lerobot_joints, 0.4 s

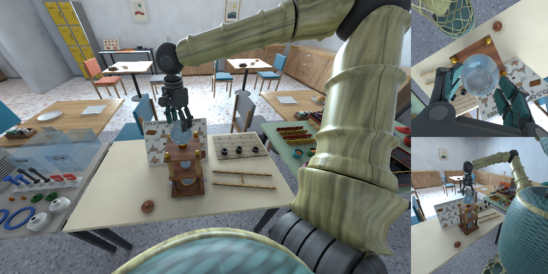R joints 145 41 51 120 -54 -74 -55, 587 -152 449, 0 1 -100, 91 41 0, 75. Torso joints 636. Base. Head -27 41. Camera 126 -39 773, 67 -34 -66, -45 -89 0
{"j1.pos": 144.9, "j2.pos": 41.1, "j3.pos": 50.7, "j4.pos": 119.9, "j5.pos": -54.4, "j6.pos": -74.5, "j7.pos": -54.5, "grip.pos": 67, "t1.pos": 636.2, "forward.pos": 0.0, "left.pos": 0.0, "turn_left.pos": 0.0, "pan.pos": -26.8, "tilt.pos": 40.9}

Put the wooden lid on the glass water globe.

{"j1.pos": 146.3, "j2.pos": 39.9, "j3.pos": 51.9, "j4.pos": 118.4, "j5.pos": -51.8, "j6.pos": -76.2, "j7.pos": -54.9, "grip.pos": 67, "t1.pos": 636.2, "forward.pos": 0.0, "left.pos": 0.0, "turn_left.pos": 0.0, "pan.pos": -26.8, "tilt.pos": 40.9}
